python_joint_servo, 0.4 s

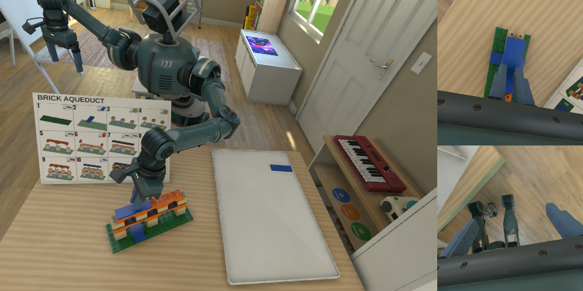R joints 148 47 -116 108 -49 98 -126, 359 -211 1074, 0 0 -100, 0 -100 0, 110. L joints 92 40 -72 58 -94 90 -17, 633 317 941, 25 -17 -95, -56 -83 0, 13. Torso joints 267. Base. Camera 923 599 1526, -72 -22 -66, -42 89 17
right.servo_j([2.591, 0.818, -2.028, 1.880, -0.849, 1.705, -2.191])
right.gripper.move(0.110)
left.servo_j([1.603, 0.703, -1.263, 1.007, -1.638, 1.565, -0.293])
left.gripper.move(0.013)
torso.move(0.267)
base.move(0.000, 0.000, 0.000)

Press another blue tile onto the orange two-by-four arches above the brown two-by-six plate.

right.servo_j([2.586, 0.811, -2.029, 1.873, -0.850, 1.704, -2.193])
left.servo_j([1.541, 0.729, -1.265, 1.043, -1.640, 1.504, -0.292])
